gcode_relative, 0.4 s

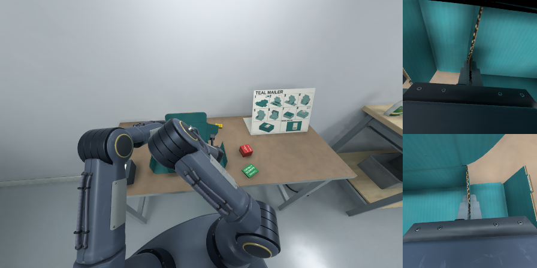R 485 -235 36, 64 -17 -75, -26 -97 0, 2. L 497 6 35, -22 6 -97, -26 -97 0, 2. Base. Head -20 46. Camera 45 -27 699, 65 -24 -72, -34 -94 0

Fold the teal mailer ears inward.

T1 G91 G1 X0.5 Y-0.1 Z-0.3 A0.0 B0.0 C0.0 S0.0
T2 G91 G1 X-0.5 Y-0.5 Z9.2 A0.0 B0.0 C0.0 S13.3
